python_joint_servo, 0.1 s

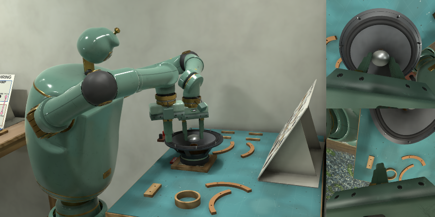R joints 133 23 -101 109 -97 99 111, 453 -58 165, 0 -1 -100, 86 51 0, 0. L joints 123 33 -101 112 134 -101 48, 479 118 112, 0 0 -100, -86 -51 0, 49. Torso joints 190. Base. Camera 939 -1210 616, -38 88 -27, 92 38 -7
right.servo_j([2.322, 0.402, -1.765, 1.900, -1.690, 1.735, 1.932])
right.gripper.move(0.000)
left.servo_j([2.151, 0.581, -1.764, 1.947, 2.343, -1.759, 0.832])
left.gripper.move(0.049)
torso.move(0.190)
base.move(0.000, 0.000, 0.000)

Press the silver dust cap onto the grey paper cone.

left.servo_j([2.150, 0.580, -1.765, 1.945, 2.344, -1.760, 0.832])
left.gripper.move(0.039)
